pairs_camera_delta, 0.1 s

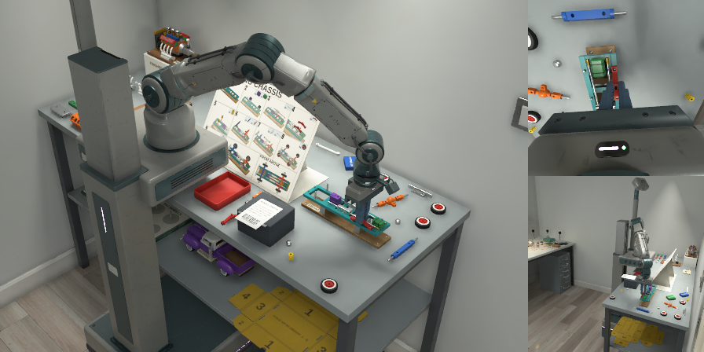R 264 113 1707, 0 83 56, -69 41 -59, 9. Base. Camera 1134, 0 -82 -57

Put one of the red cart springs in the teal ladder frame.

position x=+0 y=+2 z=+2 rotation rx=+0.0 ry=+0.0 rz=+0.1 grip=+10 | base forward=+0 left=+0 turn_left=+0.0
